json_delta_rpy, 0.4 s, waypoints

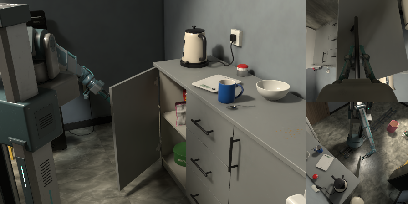R 686 101 239, 25 -67 -70, 94 35 0, 11. Base. Camera -828 -956 1004, 82 42 -39, 45 -89 -3

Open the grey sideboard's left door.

{"arm": {"position": {"x": 46.5, "y": 109.5, "z": 0.0}, "rotation": {"roll": 0.3, "pitch": 0.0, "yaw": -13.7}, "grip": 0.00}, "base": {"forward": 0.0, "left": 0.1, "turn_left": 0.0}}
